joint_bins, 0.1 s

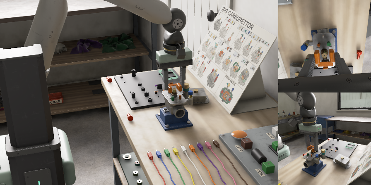R joints 91 17 1 104 0 59 89, 37 -476 989, 0 0 -100, -1 100 0, 45. Torso joints 462. Camera -1285 -23 1649, 87 -22 -44, -26 -96 -3

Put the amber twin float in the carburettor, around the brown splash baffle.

128 128 128 129 128 126 128 96 128
